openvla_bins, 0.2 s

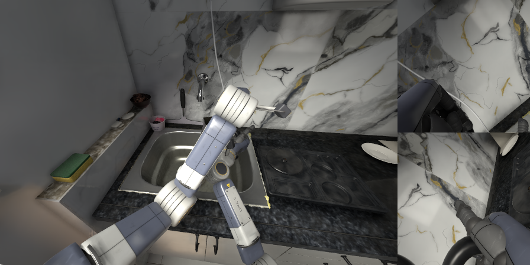R 163 -14 624, -5 -69 72, 99 5 12, 0, tips 66 95 80, 21 41 71, 4 40 60, -12 40 57, -29 46 64. L 145 -77 510, 15 37 92, -23 91 -33, 0, tips 21 -44 80, 17 -48 125, 6 -44 74, -10 -40 66, -22 -39 60. Base. Camera 1400, 0 -79 -61

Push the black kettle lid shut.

128 128 127 128 128 128 0 128 128 128 128 128 128 128 128 128 128 128 128 128 128 128 128 128 128 128 128 128 0 128 128 128 128 128 128 128 128 128 128 128 128 128 128 128 128 128 128
